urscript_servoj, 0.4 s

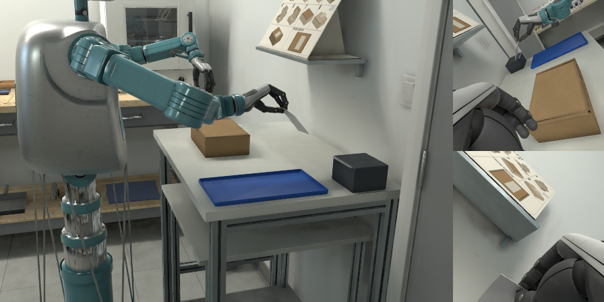R joints 70 54 -91 116 -32 -69 105, 590 -232 1119, 85 -4 -53, 53 -3 85, 0, tips 14 40 123, 18 50 125, 5 52 124. L joints 63 53 -45 81 107 -80 -44, 500 270 1083, -10 -20 -98, -39 91 -14, 31, tips 15 -24 125, 21 -69 125, 4 -70 126. Torso joints 384. Base. Camera -84 -1526 1442, 34 89 -30, 93 -35 1
servoj([1.2217, 0.9451, -1.5845, 2.0267, -0.5612, -1.2050, 1.8251]) # right
rq_move(255) # right
set_thumb([0.014, 0.040, 0.123]) # right
set_index([0.018, 0.050, 0.125]) # right
set_middle([0.005, 0.052, 0.124]) # right
servoj([1.0931, 0.9219, -0.7900, 1.4172, 1.8727, -1.3899, -0.7729]) # left
rq_move(174) # left
set_thumb([0.015, -0.024, 0.125]) # left
set_index([0.021, -0.069, 0.125]) # left
set_middle([0.004, -0.070, 0.126]) # left
set_torso([0.384])
set_base([0.000, 0.000, 0.0000])

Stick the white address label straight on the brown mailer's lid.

servoj([1.2098, 0.6945, -1.5960, 2.0801, -0.5405, -1.4647, 1.6774]) # right
set_thumb([0.018, 0.055, 0.117]) # right
set_index([0.019, 0.038, 0.120]) # right
set_middle([0.005, 0.048, 0.121]) # right
servoj([1.0942, 0.9224, -0.7895, 1.4173, 1.8737, -1.3913, -0.7717]) # left
rq_move(175) # left
set_thumb([0.016, -0.024, 0.125]) # left
set_index([0.021, -0.069, 0.126]) # left
set_middle([0.004, -0.069, 0.125]) # left
set_torso([0.383])
set_base([0.000, 0.000, -0.0001])
